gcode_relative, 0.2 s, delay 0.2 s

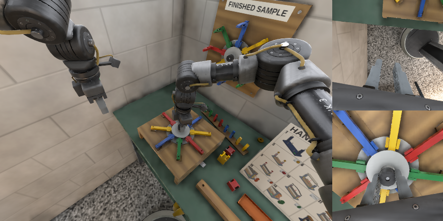R 517 -73 133, 0 0 -100, -97 -24 0, 29. L 450 213 337, 0 0 -100, -86 -51 0, 24. Base. Head 0 47. Camera 130 0 665, 68 0 -73, 0 -100 0

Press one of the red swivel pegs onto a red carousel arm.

T1 G91 G1 X0.0 Y0.0 Z0.0 A-0.2 B0.0 C-0.7 S0.0
